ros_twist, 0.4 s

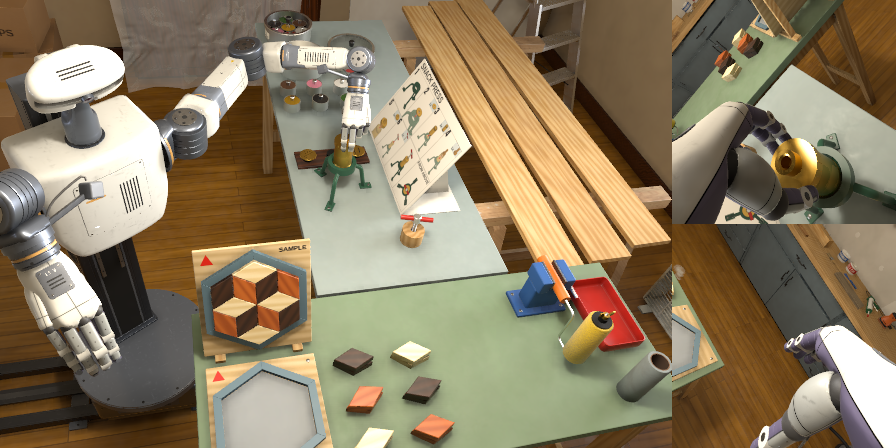R 540 -218 1280, 0 0 -100, 100 0 0, 96, tips 15 -12 123, 21 106 124, 4 106 125, -13 107 122, -28 104 102. L 229 636 995, 0 1 -100, -70 71 0, 50, tips 26 -10 124, 22 -78 126, 4 -73 125, -10 -43 56, -22 -42 51. Base. Camera 1053 -301 2032, -44 50 -75, 68 73 9

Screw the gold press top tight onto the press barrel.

right_twist: {linear: {x: 0.000, y: 0.000, z: 0.000}, angular: {x: 0.00, y: 0.00, z: 0.00}}
right_gripper: {position: 0.096}
right_thumb: {thumb_x: 0.000, thumb_y: 0.000, thumb_z: 0.000}
right_index: {index_x: 0.000, index_y: 0.000, index_z: 0.000}
right_middle: {middle_x: 0.000, middle_y: 0.000, middle_z: 0.000}
right_ring: {ring_x: 0.000, ring_y: 0.000, ring_z: 0.000}
right_little: {little_x: 0.000, little_y: 0.000, little_z: 0.000}
left_twist: {linear: {x: 0.001, y: -0.001, z: -0.001}, angular: {x: 0.01, y: -0.01, z: -0.40}}
left_gripper: {position: 0.033}
left_thumb: {thumb_x: -0.015, thumb_y: -0.001, thumb_z: 0.000}
left_index: {index_x: 0.001, index_y: 0.002, index_z: 0.000}
left_middle: {middle_x: 0.000, middle_y: -0.001, middle_z: 0.002}
left_ring: {ring_x: 0.000, ring_y: 0.000, ring_z: 0.000}
left_little: {little_x: 0.000, little_y: 0.000, little_z: 0.000}
cmd_vel: {linear: {x: 0.000, y: 0.000}, angular: {z: 0.000}}
